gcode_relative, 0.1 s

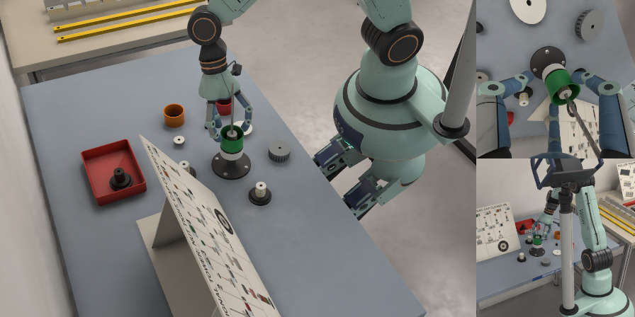R 427 35 890, -6 36 -93, -13 92 37, 67, tips 0 -47 147, 35 17 147, -35 17 146. Base. Camera 768 804 1712, -29 -61 -74, -91 41 2

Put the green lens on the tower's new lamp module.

G91 G1 X1.8 Y-2.6 Z8.1 A0.0 B0.0 C0.0 S70.5
M100 (thumb) 0.0 3.9 0.0
